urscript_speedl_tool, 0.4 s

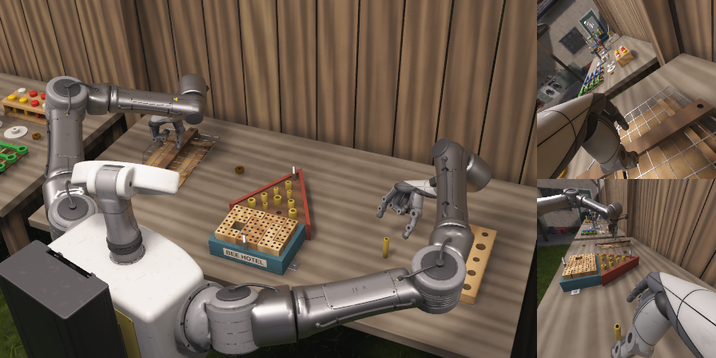R 257 1083 1257, -45 85 -29, -49 4 87, 51, tips 11 5 134, 16 98 136, 7 47 80, -11 44 71. L -348 1117 1696, 0 100 0, 95 0 -32, 25, tips 14 -22 134, 17 -79 136, 6 -47 80, -11 -44 71. Base. Camera 1188, -3 60 80, 100 4 0

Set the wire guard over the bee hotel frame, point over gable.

speedl(in_tool([0.027, 0.001, 0.005, -0.05, -0.68, 0.01]), a=5) # right
rq_move(183) # right
set_thumb([0.005, 0.033, -0.001]) # right
set_index([0.000, -0.037, 0.000]) # right
set_middle([0.000, 0.000, 0.000]) # right
set_ring([0.000, 0.000, 0.000]) # right
speedl(in_tool([0.001, 0.000, 0.001, 0.00, 0.00, 0.00]), a=5) # left
rq_move(192) # left
set_thumb([0.000, 0.000, 0.000]) # left
set_index([0.000, 0.000, 0.000]) # left
set_middle([0.000, 0.000, 0.000]) # left
set_ring([0.000, 0.000, 0.000]) # left
set_base([0.000, 0.000, 0.000])
